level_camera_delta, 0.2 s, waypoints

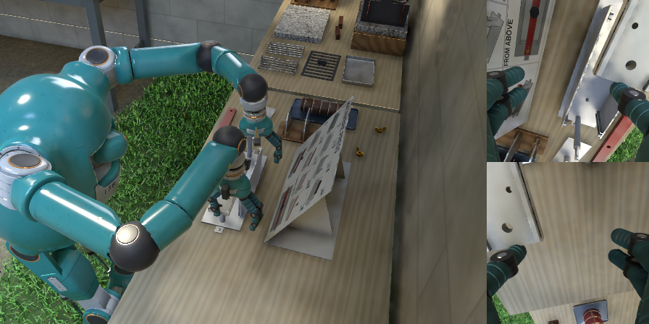R 4 887 781, 7 100 -4, 91 -8 -40, 84, tips 0 -51 145, 12 50 147, -12 50 147. L 66 884 1006, 11 99 2, -99 10 2, 85, tips 0 52 145, 12 -50 147, -12 -50 147. Base. Camera 1066, 2 67 74, 100 -3 0

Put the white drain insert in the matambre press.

R501499505501502500502t500498500i500500500m500500500 L499500496499499500503t500504499i500500500m500500500 B504503505
